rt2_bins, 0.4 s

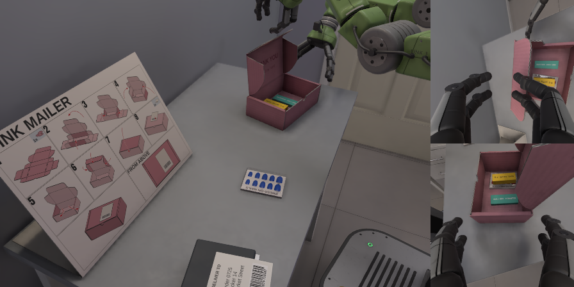R 518 -138 83, 0 64 -77, 100 -1 0, 126, tips 18 -77 145, 18 76 145, -18 76 145, -18 -76 145. L 596 4 269, 48 -18 -86, -87 1 -49, 37, tips 18 26 147, 18 -26 146, -18 -27 147, -18 26 146. Base. Camera 62 924 612, 50 -62 -60, -78 -63 0

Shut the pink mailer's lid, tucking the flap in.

0 129 151 108 128 128 127 0 128 123 124 128 133 125 128 133 125 128 123 124 133 129 123 129 132 128 180 128 128 128 128 128 128 128 128 128 128 128 128 128 128 128
